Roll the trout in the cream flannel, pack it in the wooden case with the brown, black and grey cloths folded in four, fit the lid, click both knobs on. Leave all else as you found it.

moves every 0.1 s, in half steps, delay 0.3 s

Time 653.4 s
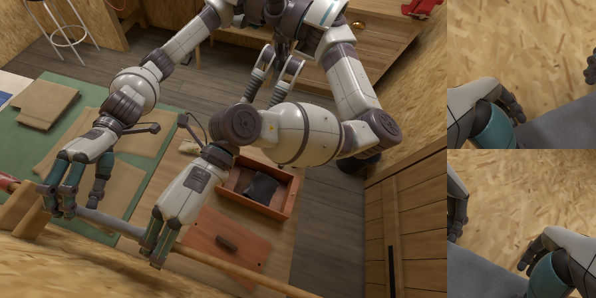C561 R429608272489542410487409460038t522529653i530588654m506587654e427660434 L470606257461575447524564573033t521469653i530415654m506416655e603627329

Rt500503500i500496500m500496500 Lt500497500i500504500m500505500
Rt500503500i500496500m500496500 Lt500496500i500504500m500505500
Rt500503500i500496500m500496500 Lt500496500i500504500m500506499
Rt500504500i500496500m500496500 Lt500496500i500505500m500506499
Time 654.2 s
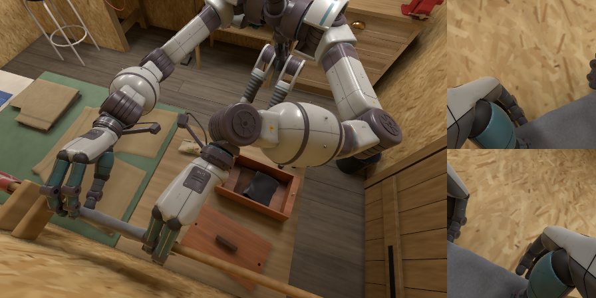C561 R429608271489542410487409460021t522536653i530578654m506577654e427660434 L470606257461575447524564573017t522461653i530423655m506424656e603627329

Rt500504500i500495500m500494500 Lt500496500
Rt500505500i500494500m500494499 Lt499495500
Rt500506500i500493500m500499499 Lt500494500
Rt500504499i500496499m500496498 Lt500496499
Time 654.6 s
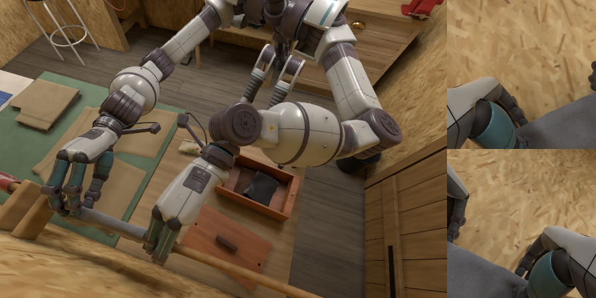C561 R429608272489542410487409460016t521539653i530575655m506576655e427660434 L470606257461575447524564573015t522458653i530423656m506423655e603627329

Rt501508498i500493498m501493498 Lt500495498i500507498m500504498
Rt501510497i500491497 Lt500492497i500510497m500506498
hold
Li500509498
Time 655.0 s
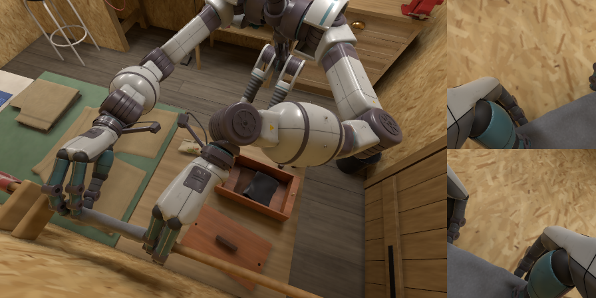C561 R429608272489542410487409460015t521539654i530574656m505575656e427660434 L470606257461575447524564573014t521457654i530422656m506422655e603627329

hold
hold
hold
hold
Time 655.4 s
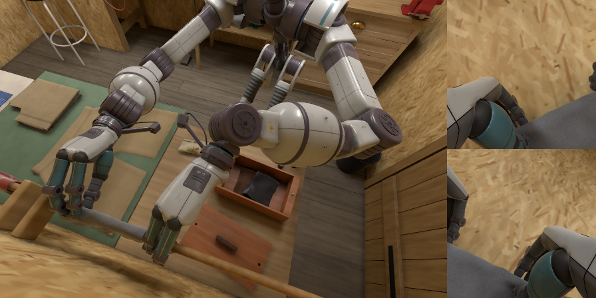C561 R429608272489542410487409460015t521539654i530574656m506574656e427660434 L470606257461575447524564573014t521457654i530423656m505423655e603627329

hold
hold
hold
hold
